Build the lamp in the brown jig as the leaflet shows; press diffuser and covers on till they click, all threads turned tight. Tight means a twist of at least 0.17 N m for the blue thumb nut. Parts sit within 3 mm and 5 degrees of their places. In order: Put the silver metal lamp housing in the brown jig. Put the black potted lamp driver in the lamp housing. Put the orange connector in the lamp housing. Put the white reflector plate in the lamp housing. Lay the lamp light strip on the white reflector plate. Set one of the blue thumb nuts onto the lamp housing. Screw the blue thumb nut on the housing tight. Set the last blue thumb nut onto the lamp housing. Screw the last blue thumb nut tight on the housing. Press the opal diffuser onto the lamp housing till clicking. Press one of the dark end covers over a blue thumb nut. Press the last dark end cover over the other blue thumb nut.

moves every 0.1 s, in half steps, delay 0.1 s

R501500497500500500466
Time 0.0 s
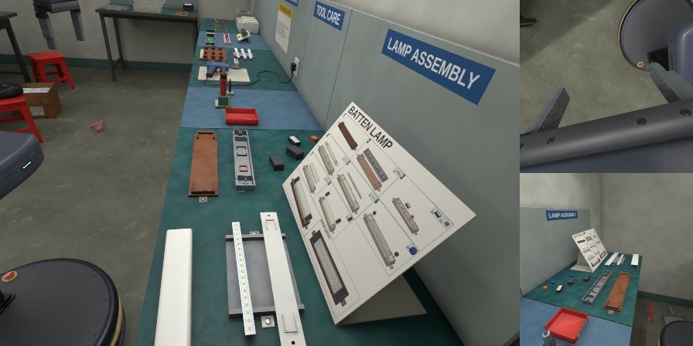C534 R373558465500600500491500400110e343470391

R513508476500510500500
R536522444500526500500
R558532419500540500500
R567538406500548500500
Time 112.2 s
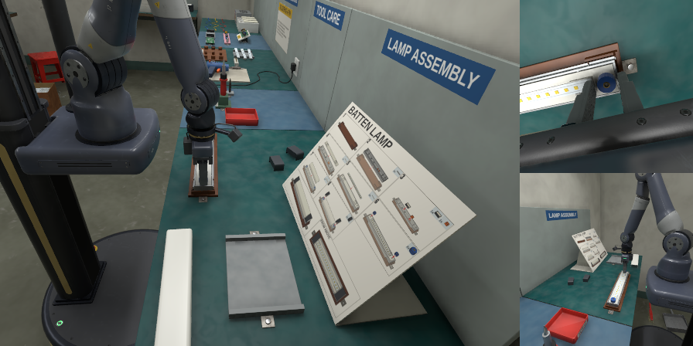C534 R474623409500600500529500404032e453483416

R500500500498382500500
R500498500500380500500
R498498500500382500500
R498500500498384500500
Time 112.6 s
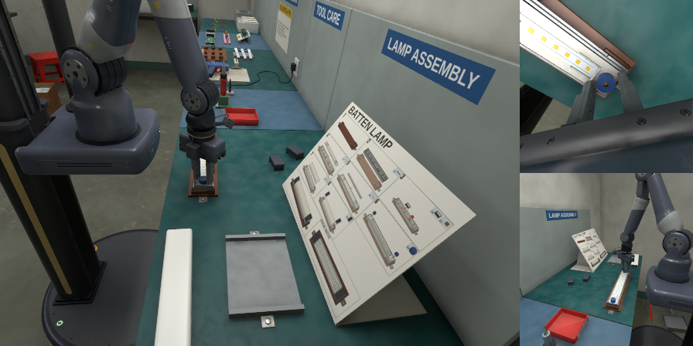C534 R474623409500600500593500463032e453483416

R500500500498382500500
R500500500500386500500
R500500498500414500500
R498500498500446500468
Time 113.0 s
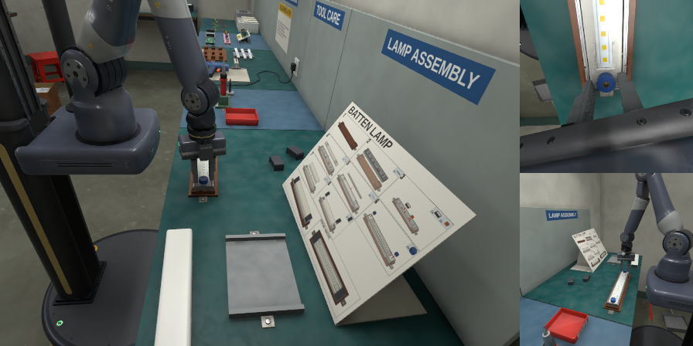C534 R474623409500600500588500547032e453483416

R498498500500476500500
R500498500500492500500
hold
hold
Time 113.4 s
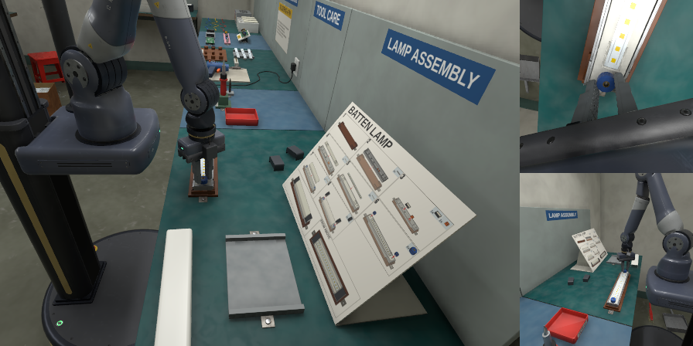C534 R473623409500600500574500568023e453483416

hold
R498500500500550500500
R498500500500600500500
R500500500500618500500
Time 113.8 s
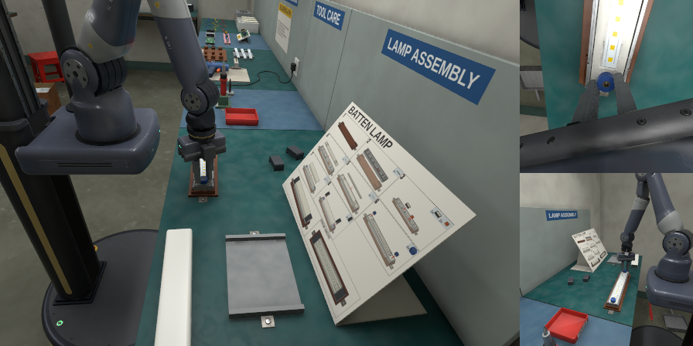C534 R474623409500600500588500547023e453483416

R500500500500618500500
R500500500502616500500
R500500500502618500500
R500500500500618500500
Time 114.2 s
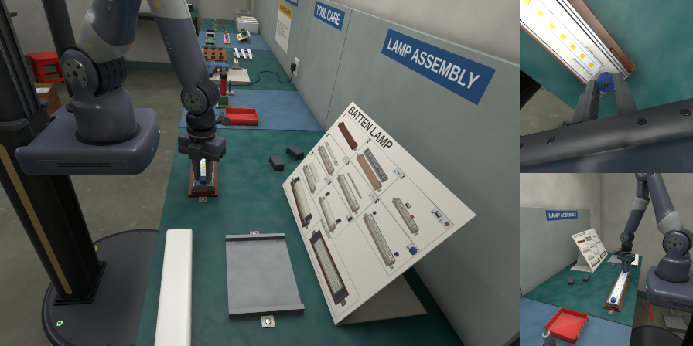C534 R473623409500600500592500461023e453483416

R500498500500618500500
R500498500500620500500
R500498500500620498500
R500498500500618498500
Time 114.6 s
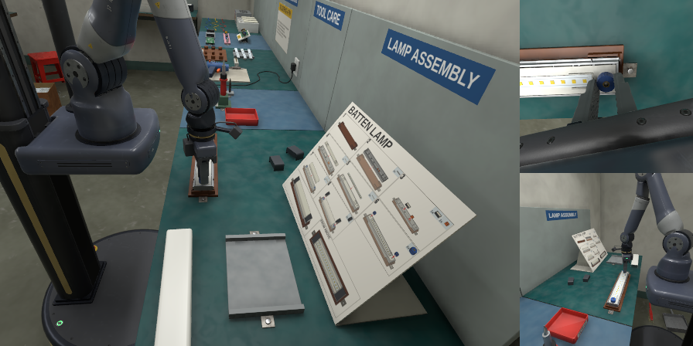C534 R473623409500600500528500404023e453483416

R500498500502620500500
R500498498502620500500
R500498498500618498500
R500498498500620498500
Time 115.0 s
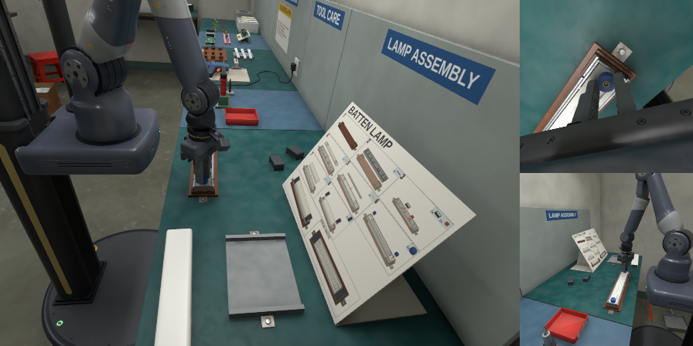C534 R473623410500600500443500418023e453483416

R500498498500620500500
R500498498502620500500
R500498498500620498500
R500498498500618498500
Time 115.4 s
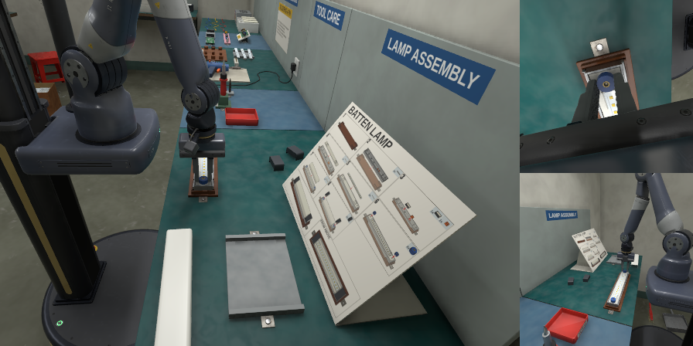C534 R473623410500600500400500494023e453483416

R500498498500618500500
R500498498500618500500
R500498498500620500500
R500498498500618498500
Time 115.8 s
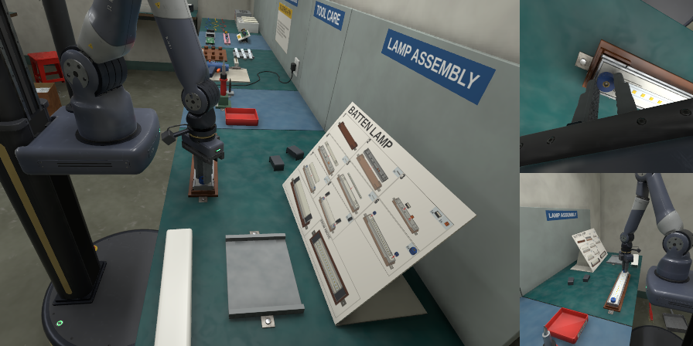C534 R474623410500600500432500573023e453483416

R498498498500614498500
R498498498500586500500
R498498498500554500510
R500498498500526500500
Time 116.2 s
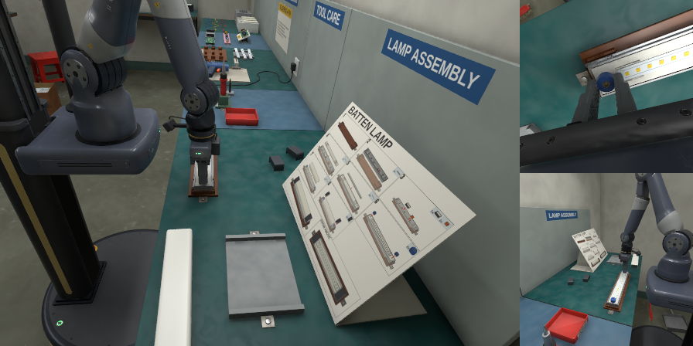C534 R474623409500600500497500600023e453483416

hold
hold
R498500500500492500500
R498500500500450500500
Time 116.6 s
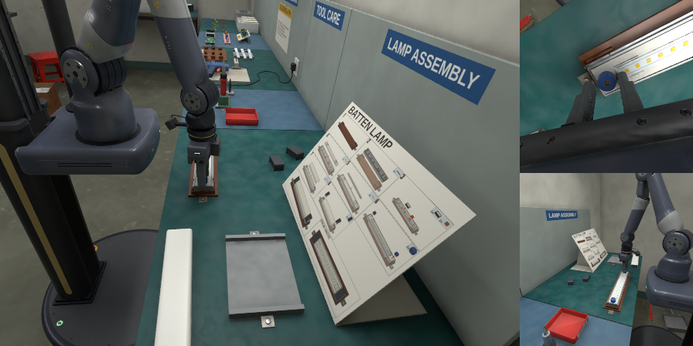C534 R474623409500600500504500600033e453483416

R500500500498406500500
R500500500498384500500
R500500500500382500500
R498500500500382500500
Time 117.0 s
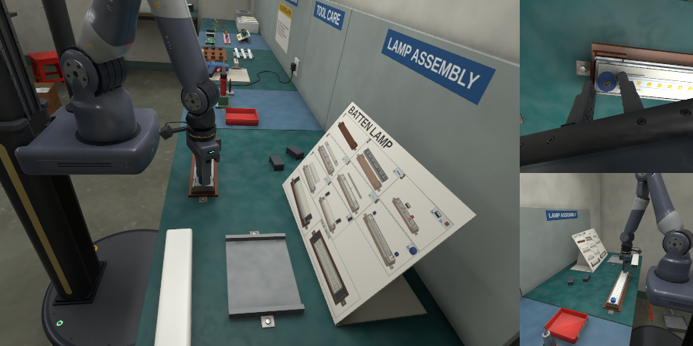C534 R474623409500600500439500579033e453483416

R498498500500382500500
R498498500500382500500
R500500500500384500500
R500500500498382500500
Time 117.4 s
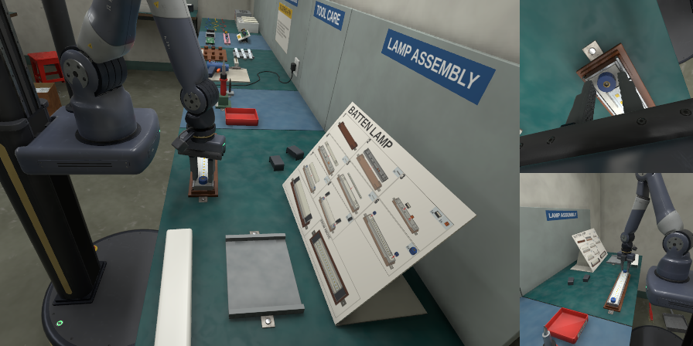C534 R473623409500600500400500503033e453483416

R500500500498380500500
R500500500500382500500
R500500498500380500500
R498498498498384500500
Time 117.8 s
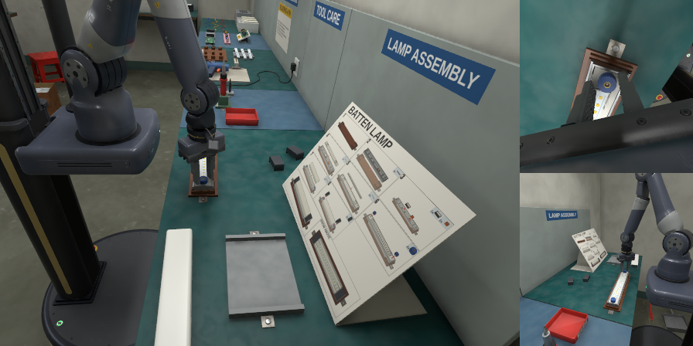C534 R474623409500600500435500424033e453483416

R498498500498382500500
R500500500500382500500
R500500500500382502500
R500500500498380500500
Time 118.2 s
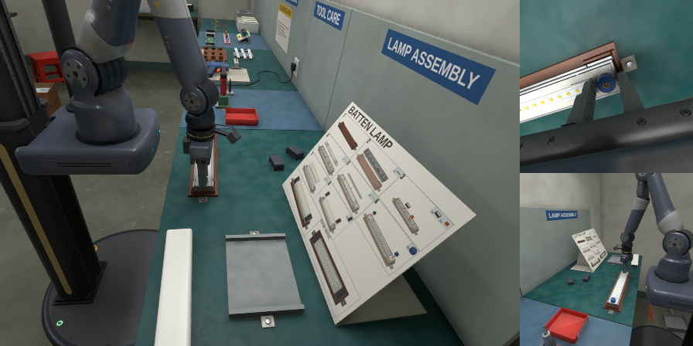C534 R474623409500600500519500402033e453483416

R500500500498384500500
R498500498500384500500
R498498498500380500500
R498498500500380500500
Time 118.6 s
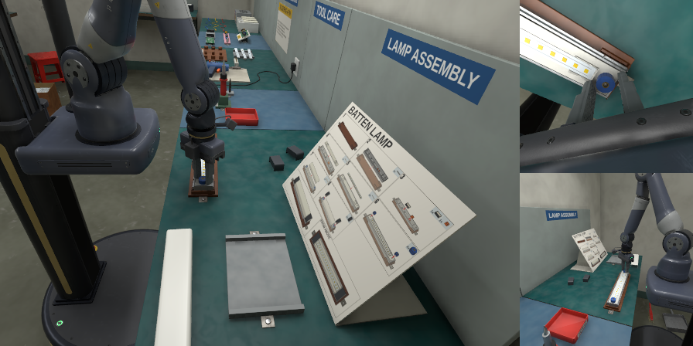C534 R474623409500600500588500452033e453483416

R500500500498380500500
R500500500498382500500
R500500500500388500500
R500500500500416500500
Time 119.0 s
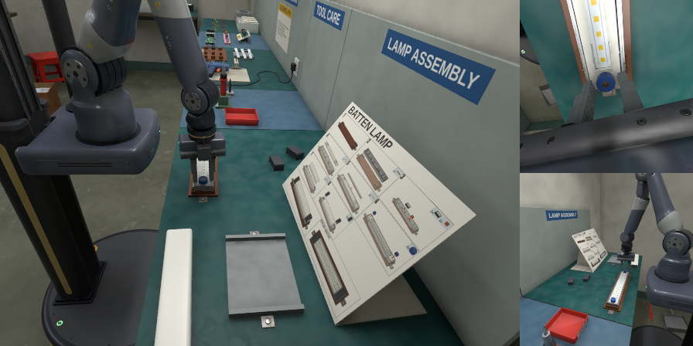C534 R474623409500600500592500539033e453483416

R500500500500448500468
R498498500500476500500
hold
R500500498500500500500
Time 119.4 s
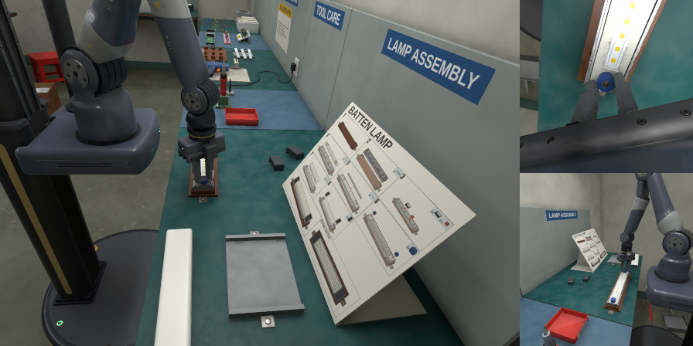C534 R473623409500600500574500568024e453483416

hold
R500500500
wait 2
R500500500500550500500
R500500500500598500500
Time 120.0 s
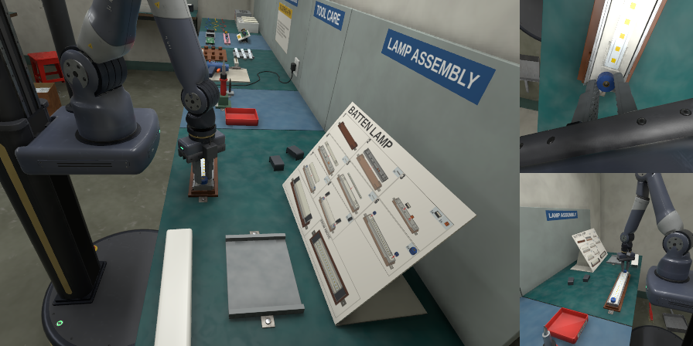C534 R474623409500600500577500564023e453483416

R500500500500614500500
R500500500500618500500
R500500500500618498500
R500500500502620498500
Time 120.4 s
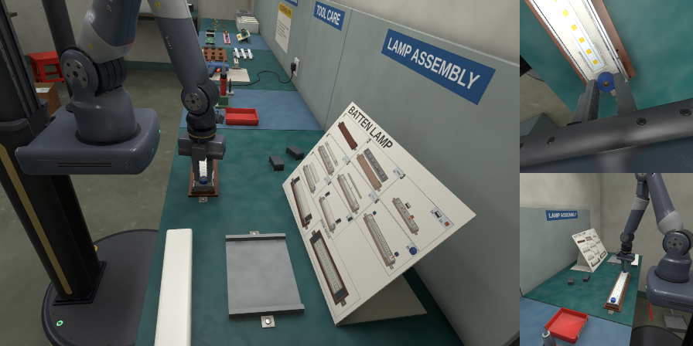C534 R474623409500600500598500482023e453483416

R500500500502618498500
R500498500500618500500
R500498500500620500500
R500500500500620500500
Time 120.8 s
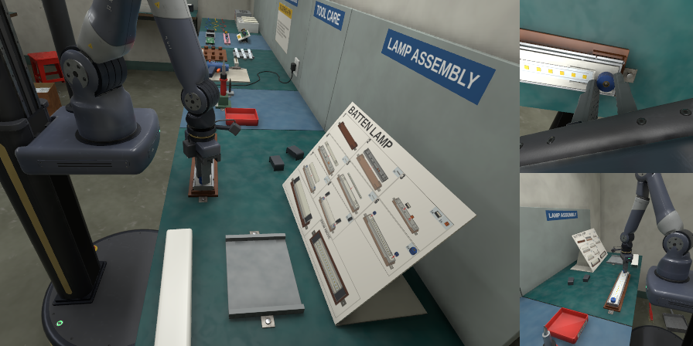C534 R473623409500600500549500413023e453483416

R500500500500620498500
R500498500500618498500
R500498498502618500500
R500498498502618500500
